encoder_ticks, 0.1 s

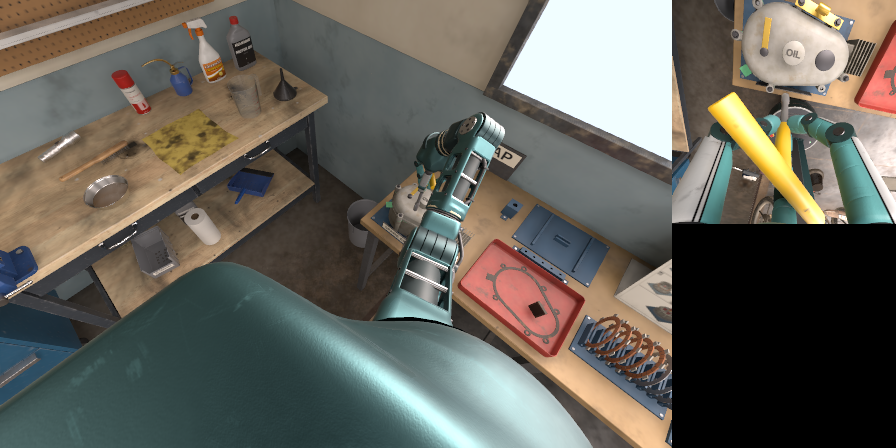R joints -18 47 70 32 -91 133, 597 229 290, 0 0 -100, -29 -96 0, 8, tips 0 -13 152, 11 6 151, -9 5 151. Torso joints 829. Base. Camera 77 51 889, 36 37 -86, 72 -69 0
1845,2577,2846,2412,1015,3558,8,0,-13,152,11,6,151,-9,5,151,829,0,0,2048

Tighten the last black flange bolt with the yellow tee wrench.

1897,2559,2884,2361,1044,3650,21,0,14,135,-18,-11,127,19,-10,128,829,0,0,2048
